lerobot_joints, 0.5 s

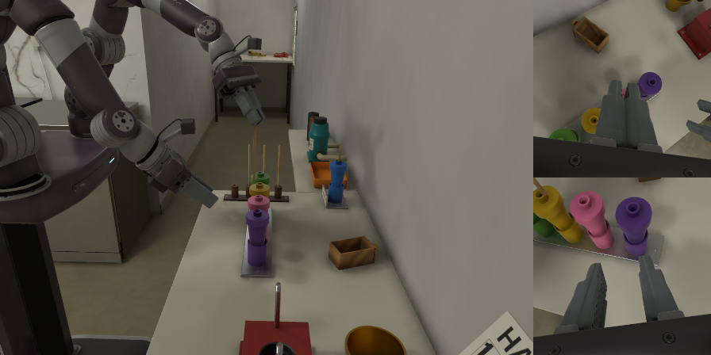R joints 13 -11 48 114 112 26 39, 453 -188 179, 65 27 -71, 38 -93 0, 34. L joints -22 26 -9 101 -147 -25 -46, 548 -61 311, 49 -44 -75, -67 -74 0, 4. Torso joints 724. Base. Camera 581 -889 519, -1 92 -39, 100 2 2
{"right_j1.pos": 13.1, "right_j2.pos": -11.4, "right_j3.pos": 48.4, "right_j4.pos": 114.3, "right_j5.pos": 112.4, "right_j6.pos": 26.1, "right_j7.pos": 38.6, "right_grip.pos": 37, "left_j1.pos": -21.7, "left_j2.pos": 26.3, "left_j3.pos": -8.7, "left_j4.pos": 101.3, "left_j5.pos": -146.9, "left_j6.pos": -24.9, "left_j7.pos": -46.3, "left_grip.pos": 5, "t1.pos": 723.6, "forward.pos": 0.0, "left.pos": 0.0, "turn_left.pos": 0.0}

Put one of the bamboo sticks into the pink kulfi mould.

{"right_j1.pos": 13.2, "right_j2.pos": -11.3, "right_j3.pos": 48.2, "right_j4.pos": 114.4, "right_j5.pos": 112.1, "right_j6.pos": 26.2, "right_j7.pos": 38.7, "right_grip.pos": 37, "left_j1.pos": -24.5, "left_j2.pos": 32.0, "left_j3.pos": -8.7, "left_j4.pos": 94.1, "left_j5.pos": -145.2, "left_j6.pos": -26.9, "left_j7.pos": -48.6, "left_grip.pos": 0, "t1.pos": 723.6, "forward.pos": 0.0, "left.pos": 0.0, "turn_left.pos": 0.0}
